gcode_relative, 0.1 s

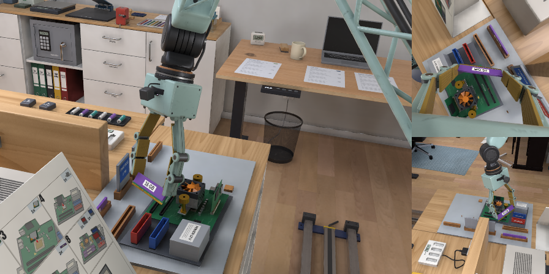R 586 -458 113, 8 30 -95, 79 -60 -12, 127. Base. Camera 290 388 682, 18 -87 -45, -97 -24 7

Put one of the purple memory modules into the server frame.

G91 G1 X-2.8 Y-4.2 Z-1.5 A-0.9 B3.7 C-4.8 S117.0
